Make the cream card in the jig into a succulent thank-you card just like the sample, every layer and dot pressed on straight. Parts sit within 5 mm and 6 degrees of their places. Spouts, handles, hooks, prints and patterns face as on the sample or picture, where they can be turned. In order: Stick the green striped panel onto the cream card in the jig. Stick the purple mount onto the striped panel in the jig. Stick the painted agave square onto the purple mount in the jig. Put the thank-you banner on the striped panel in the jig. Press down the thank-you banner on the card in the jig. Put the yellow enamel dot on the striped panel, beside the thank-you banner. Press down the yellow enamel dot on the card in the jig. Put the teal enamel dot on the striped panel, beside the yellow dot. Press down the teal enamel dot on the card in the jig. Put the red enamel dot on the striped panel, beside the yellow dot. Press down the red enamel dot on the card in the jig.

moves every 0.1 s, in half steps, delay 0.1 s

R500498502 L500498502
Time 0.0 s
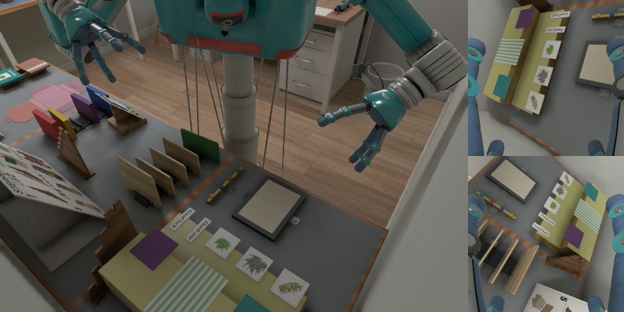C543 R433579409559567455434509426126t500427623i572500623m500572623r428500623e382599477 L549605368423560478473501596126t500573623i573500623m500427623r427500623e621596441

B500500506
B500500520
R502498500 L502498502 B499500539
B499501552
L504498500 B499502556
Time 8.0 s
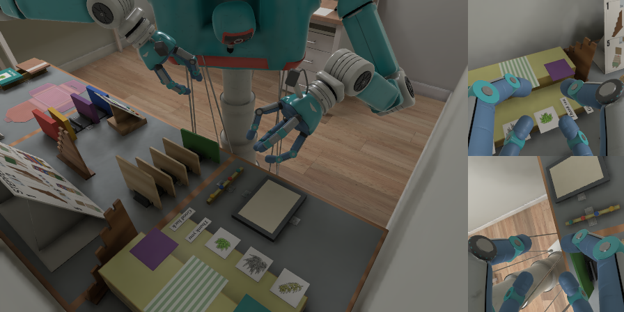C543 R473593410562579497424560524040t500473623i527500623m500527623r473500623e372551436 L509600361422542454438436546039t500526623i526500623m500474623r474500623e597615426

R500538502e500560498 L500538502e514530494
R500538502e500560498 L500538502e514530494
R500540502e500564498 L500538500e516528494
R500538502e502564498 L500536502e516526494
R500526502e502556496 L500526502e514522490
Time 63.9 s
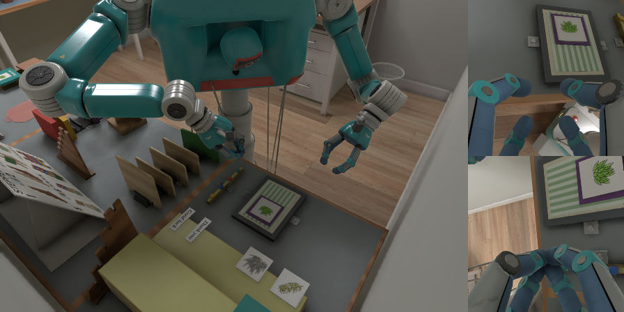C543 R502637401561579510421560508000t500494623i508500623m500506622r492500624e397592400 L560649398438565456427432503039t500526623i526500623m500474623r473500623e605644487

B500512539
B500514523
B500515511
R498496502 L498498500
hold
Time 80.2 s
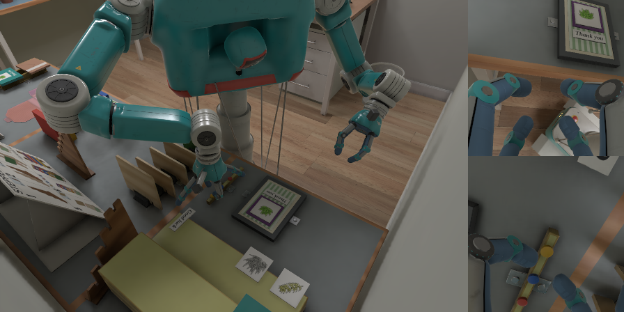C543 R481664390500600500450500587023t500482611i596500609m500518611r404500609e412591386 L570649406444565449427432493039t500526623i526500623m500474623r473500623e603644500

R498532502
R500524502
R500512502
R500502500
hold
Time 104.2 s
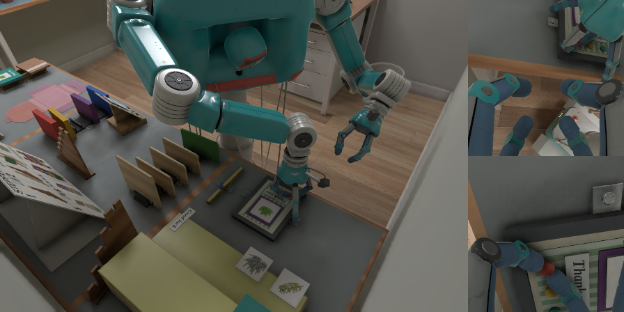C543 R534669389500600493400500499009t500488611i587500615m500511611r413500615e466593394 L570649406444565449427432493039t500526623i526500623m500474623r473500623e603644500

R500498502t500501500i499500500m500499500r501500500
Rt500499500m500501500r501500501
R500496502t500498500m500502500r501500501
Rt500496500m500504500
Rt500495500m500505500
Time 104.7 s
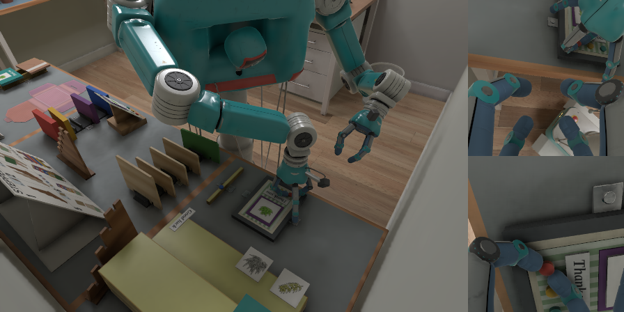C543 R534669390500600493400500499012t500486611i586500615m500512611r413500615e466593394 L570649406444565449427432493039t500526623i526500623m500474623r473500623e603644500

Ri504500498m500505500r496500497
R500494500i505500497m500504500r493500495
R500490500i506500496r493500494
R500484500i506500495r494500495
R500482502
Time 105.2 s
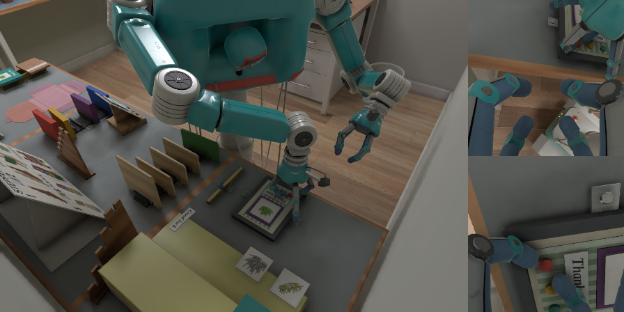C543 R534668389500600493400500499022t500482611i592500612m500518611r407500611e466592394 L570649406444565449427432493039t500526623i526500623m500474623r473500623e603644500

R500486502r498500498
hold
Ri501500499
Rr498500498
R502498500502500498500
R516496500508500490500r498500498
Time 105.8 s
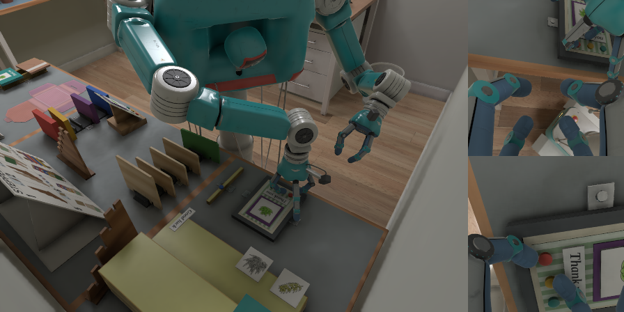C543 R535666389500600493400500499023t500482611i596500608m500518611r408500612e466591394 L570649406444565449427432493039t500526623i526500623m500474623r473500623e603644500

R528496500512500486500r498500498
R520504500510500490500r498500498
R508514502
R500514502
R498508502r496500497
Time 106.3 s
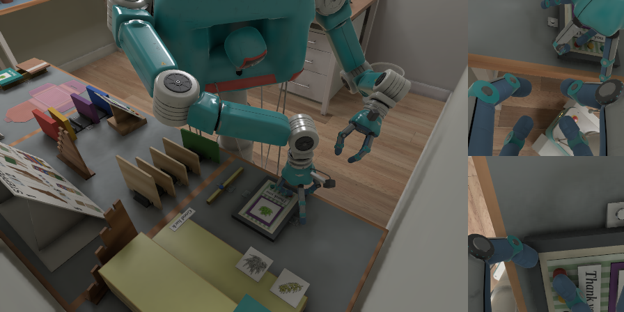C543 R539668389507600500400507500022t500482611i596500608m500517610r410500614e466594395 L570649406444565449427432493039t500526623i526500623m500474623r473500623e603644500

R498508502
R498510502m500502502
R498510502m500503504r497500497
R498510502r497500497
Rm500504506r497500497
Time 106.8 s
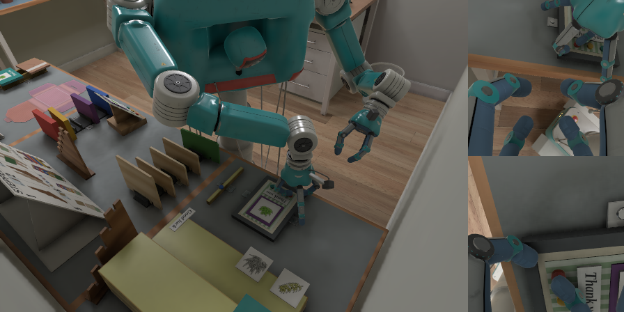C543 R539669389507600500400507500021t500482611i596500608m500516607r407500611e466594395 L570649406444565449427432493039t500526623i526500623m500474623r473500623e603644500

Rm500505507r498500498
Rm500506508
Rm500507508
Rm500508509r498500498
R502504500m500509509r496500496
R504496500m500509510
R502486500m500509509
R496476500m500508507
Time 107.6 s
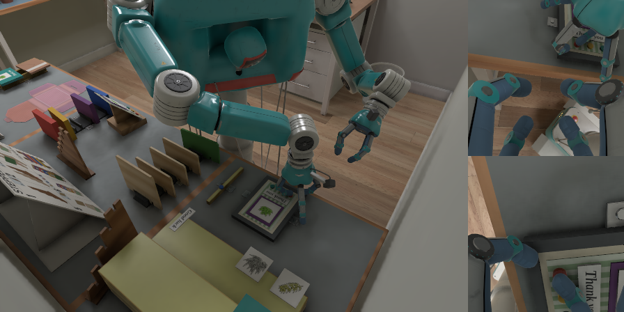C543 R539668389507600500400507499023t500482611i596500608m500518613r408500612e466594395 L570649406444565449427432493039t500526623i526500623m500474623r473500623e603644500

R480464502498506500500
R460452502496512502500m500499497
R432448501492516504500m500495494
R410448501490520504500m500494494
R400450501492524506500
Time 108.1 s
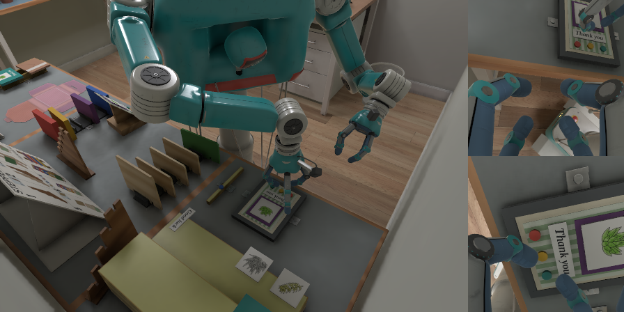C543 R525655389505600494401505511025t500482611i596500608m500520613r408500612e452584386 L570649406444565449427432493039t500526623i526500623m500474623r473500623e603644500

R402450501492524506500
R402450503490524508500
R402450503490524508500
R400450503492524508500
R402450503492524506500
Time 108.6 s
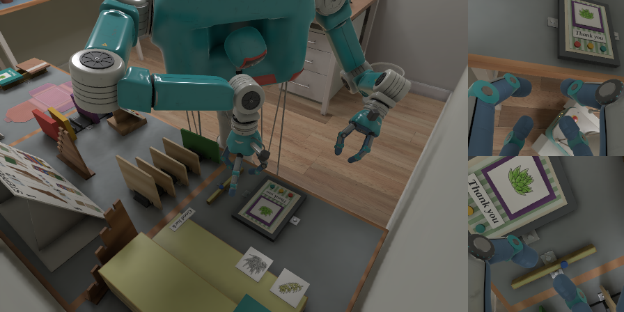C543 R500644389498599486405502531023t500482611i596500608m500518612r408500612e435575382 L570649406444565449427432493039t500526623i526500623m500474623r473500623e603644500

R412456503492520506500
R428462501494516506500
R460478502496510504500
R488492502
hold
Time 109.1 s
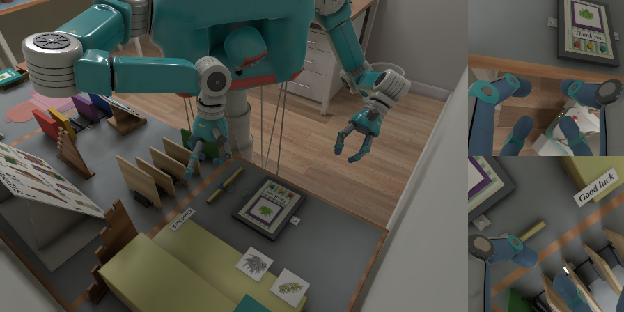C543 R481635390491598481411501545023t500482611i596500608m500518612r408500612e418567383 L570649406444565449427432493039t500526623i526500623m500474623r473500623e603644500

R500498500
hold
hold
hold
hold
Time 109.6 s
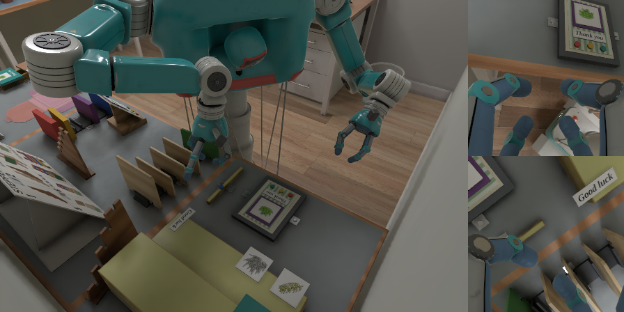C543 R481635389491598481411500545023t500482611i596500608m500518612r408500612e418567383 L570649406444565449427432493039t500526623i526500623m500474623r473500623e603644500

hold
hold
hold
hold
hold
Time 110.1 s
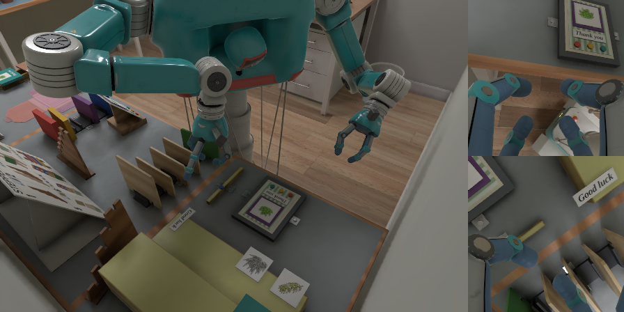C543 R481635389491598481411500545023t500482611i596500608m500518612r408500612e418567383 L570649406444565449427432493039t500526623i526500623m500474623r473500623e603644500

done
